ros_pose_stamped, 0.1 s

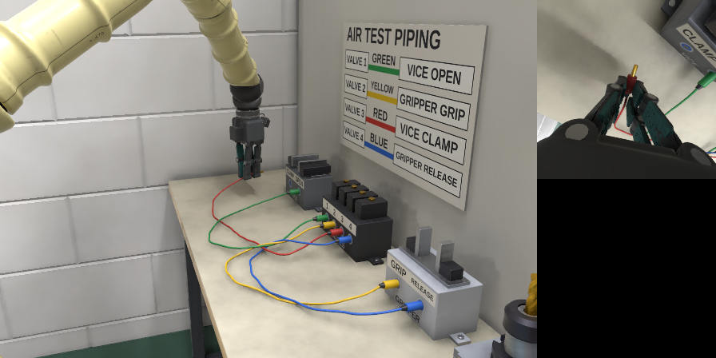R 829 60 76, 0 0 -100, -4 -100 0, 12. Base. Camera 95 -991 479, 57 76 -32, 79 -61 -1
pose: {position: {x: 0.8294, y: 0.0599, z: 0.0756}, orientation: {x: -1.000, y: 0.021, z: -0.001, w: 0.001}}
gripper: {position: 0.0122}
base: {forward: 0.0000, left: 0.0000, turn_left: 0.000}

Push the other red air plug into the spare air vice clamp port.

pose: {position: {x: 0.8269, y: 0.0379, z: 0.0730}, orientation: {x: -0.991, y: 0.134, z: -0.001, w: 0.001}}
gripper: {position: 0.0002}
